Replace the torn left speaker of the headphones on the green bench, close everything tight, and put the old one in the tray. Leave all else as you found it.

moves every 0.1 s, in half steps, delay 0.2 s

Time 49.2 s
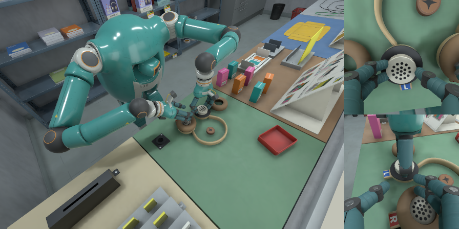C548 R505624372572555543553496416040t500471646i512528646m488529647e392605325 L523633379500600500409500458042t500530644i512471646m488471645e563581442

L501502498500604500500
Rm500512503 L501502498500604500500
L501502498500604500500
L501502498500604500500
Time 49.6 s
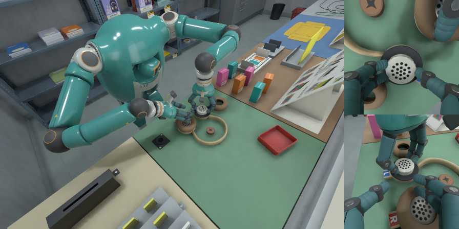C548 R505624372572555543553496416040t500471646i512528646m488529647e392605325 L523633379501600500406501534042t500530644i512471646m488471646e563579442

L501502498500604500500
L501502498500596500500
L501502498500578500500
L499502498500566500500
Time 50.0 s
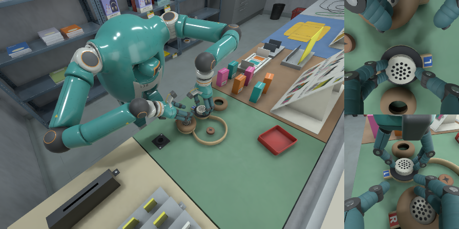C548 R505624371572555543553496416040t500471646i512528646m488529647e392605325 L523633379501600500456501590042t500530644i512471646m488471646e563579442

L499502498500562500500
L499502498500548500500
L499502498502526501500
Rm500512503 Li500530490
